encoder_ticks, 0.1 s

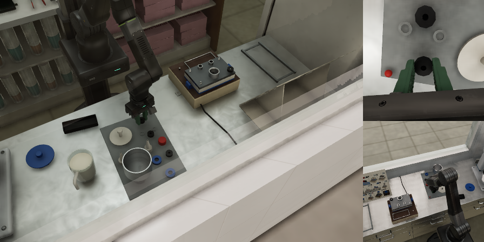R joints -9 44 95 0 41 -3, 530 10 44, 0 0 -100, 22 -98 0, 26. Torso joints 491. Base. Camera 1285 -295 1099, -50 34 -80, 52 85 3
1942,2554,3124,2045,2514,2014,26,491,0,0,2048

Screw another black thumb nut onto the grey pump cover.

1906,2493,3127,2045,2572,1931,0,491,0,0,2048
